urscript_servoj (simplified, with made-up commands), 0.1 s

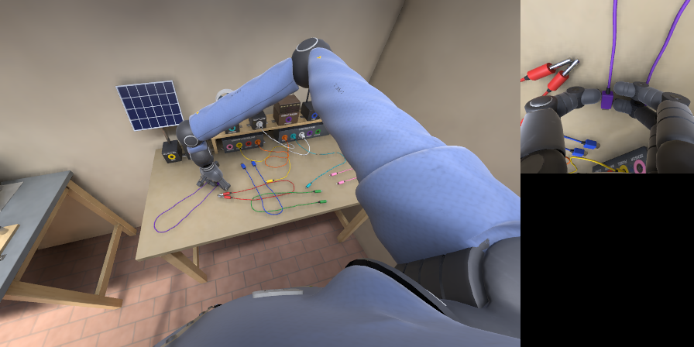R joints 96 11 -116 103 -70 -10 139, 702 44 853, 17 -10 -98, 73 68 6, 18, tips 0 -21 158, 15 19 158, -15 21 159. Torso joints 749. Base. Head -15 49. Camera 133 -23 1561, 63 -17 -76, -26 -97 0
servoj([1.6669, 0.1842, -2.0234, 1.8060, -1.2303, -0.1765, 2.4335])
rq_move(224)
set_thumb([0.000, -0.021, 0.158])
set_index([0.015, 0.019, 0.158])
set_middle([-0.015, 0.021, 0.159])
set_torso([0.749])
set_base([0.000, 0.000, 0.0000])
set_head([-0.2603, 0.8555])

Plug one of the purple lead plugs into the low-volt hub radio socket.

servoj([1.6656, 0.1827, -2.0248, 1.8039, -1.2302, -0.1778, 2.4329])
rq_move(237)
set_thumb([0.000, -0.017, 0.159])
set_index([0.015, 0.016, 0.160])
set_middle([-0.015, 0.016, 0.160])
set_base([0.000, 0.000, -0.0003])
